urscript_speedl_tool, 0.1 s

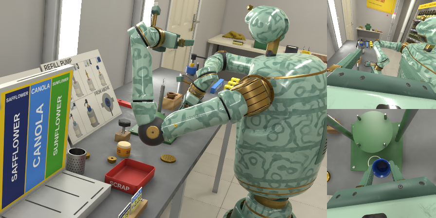R 145 564 1605, -42 90 5, 10 -1 100, 43. L 79 221 1440, 55 7 83, 83 4 -55, 110. Base. Camera 639, 5 32 95, 99 -15 0

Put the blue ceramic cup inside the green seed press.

speedl(in_tool([0.007, -0.061, 0.018, 0.00, 0.00, 0.00]), a=5) # right
rq_move(177) # right
speedl(in_tool([0.000, 0.000, 0.000, 0.00, 0.00, 0.00]), a=5) # left
rq_move(0) # left
set_base([0.000, 0.000, 0.00])
